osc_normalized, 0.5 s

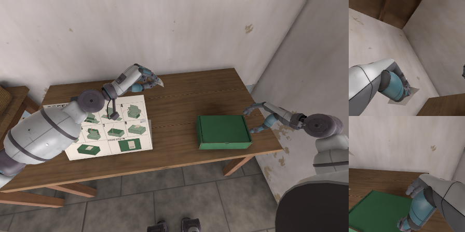R 450 -427 150, 14 52 -84, 99 -12 9, 80, tips 21 8 153, 29 108 155, 6 108 154. L 610 7 314, 39 -72 -57, -38 45 -81, 0, tips 22 -51 152, 25 -66 154, 9 -56 78. Base. Camera 120 -11 743, 57 -8 -82, -14 -99 0

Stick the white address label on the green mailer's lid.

[0.000, 0.000, 0.000, 0.000, 0.000, 0.000, -0.35, 0.000, 0.000, 0.000, 0.000, 0.000, 0.000, 0.000, 0.000, 0.000, -0.107, -0.432, -0.067, -0.001, 0.019, -0.035, 0.99, 0.000, 0.000, 0.000, 0.000, 0.000, 0.000, 0.000, 0.000, 0.000, 0.000, 0.000, 0.000]
